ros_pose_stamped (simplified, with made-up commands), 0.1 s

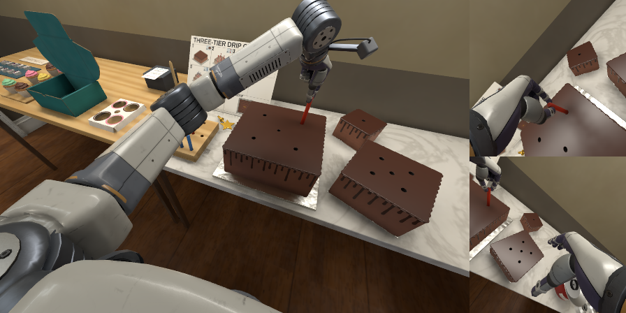R 468 -304 348, 0 0 -100, 100 0 0, 96, tips 15 -12 123, 21 106 124, 4 106 125, -13 107 122, -28 104 102. L 666 -5 227, 2 0 -100, -96 27 -2, 1, tips 15 -35 124, 16 -57 126, 7 -45 64, -10 -42 58, -22 -41 52. Base. Camera 123 28 508, 62 24 -74, 36 -93 0
right_pose: {position: {x: 0.4681, y: -0.3039, z: 0.3479}, orientation: {x: -0.707, y: -0.707, z: 0.000, w: 0.000}}
right_gripper: {position: 0.0960}
right_thumb: {thumb_x: 0.0150, thumb_y: -0.0120, thumb_z: 0.1231}
right_index: {index_x: 0.0211, index_y: 0.1056, index_z: 0.1242}
right_middle: {middle_x: 0.0040, middle_y: 0.1063, middle_z: 0.1253}
right_ring: {ring_x: -0.0125, ring_y: 0.1067, ring_z: 0.1216}
right_little: {little_x: -0.0281, little_y: 0.1044, little_z: 0.1022}
left_pose: {position: {x: 0.6662, y: -0.0054, z: 0.2268}, orientation: {x: -0.606, y: 0.796, z: -0.008, w: 0.008}}
left_gripper: {position: 0.0013}
left_thumb: {thumb_x: 0.0151, thumb_y: -0.0346, thumb_z: 0.1243}
left_index: {index_x: 0.0158, index_y: -0.0571, index_z: 0.1259}
left_middle: {middle_x: 0.0067, middle_y: -0.0447, middle_z: 0.0643}
left_ring: {ring_x: -0.0104, ring_y: -0.0417, ring_z: 0.0580}
left_little: {little_x: -0.0218, little_y: -0.0414, little_z: 0.0523}
base: {forward: 0.0000, left: 0.0000, turn_left: 0.000}

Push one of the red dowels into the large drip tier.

right_pose: {position: {x: 0.4683, y: -0.3034, z: 0.3480}, orientation: {x: -0.707, y: -0.707, z: 0.000, w: 0.000}}
right_thumb: {thumb_x: 0.0149, thumb_y: -0.0120, thumb_z: 0.1231}
left_pose: {position: {x: 0.6646, y: -0.0046, z: 0.1952}, orientation: {x: -0.606, y: 0.795, z: -0.013, w: 0.010}}
left_gripper: {position: 0.0003}
left_thumb: {thumb_x: 0.0159, thumb_y: -0.0422, thumb_z: 0.1223}
left_index: {index_x: 0.0168, index_y: -0.0503, index_z: 0.1234}
left_middle: {middle_x: 0.0067, middle_y: -0.0447, middle_z: 0.0641}
left_ring: {ring_x: -0.0101, ring_y: -0.0415, ring_z: 0.0582}
left_little: {little_x: -0.0212, little_y: -0.0406, little_z: 0.0528}
base: {forward: 0.0000, left: 0.0001, turn_left: 0.000}
